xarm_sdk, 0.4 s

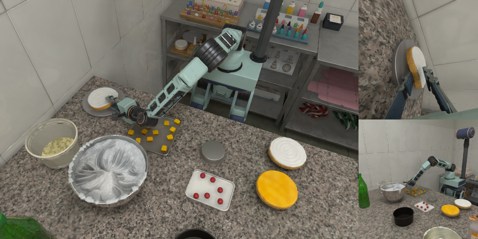R 427 -446 919, -35 -87 -34, -12 -32 94, 30. Base. Camera 1096 137 1784, -61 -22 -76, -37 93 3
arm.set_servo_cartesian([427.2, -446.1, 918.8, 109.9, 0.3, -21.5])
arm.set_gripper_position(184)
base.move(0.0, 0.0, 0.0)

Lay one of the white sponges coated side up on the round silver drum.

arm.set_servo_cartesian([440.2, -414.1, 929.0, 111.7, 0.2, -21.4])
base.move(0.0, 0.1, 0.0)
